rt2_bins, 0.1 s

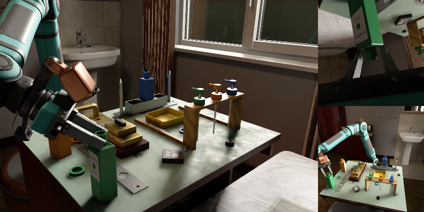R 813 -249 142, 52 66 -55, -79 62 0, 40. Camera 1263 -513 386, -68 65 -33, 69 73 1

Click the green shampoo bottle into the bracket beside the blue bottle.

0 128 128 129 128 128 128 255
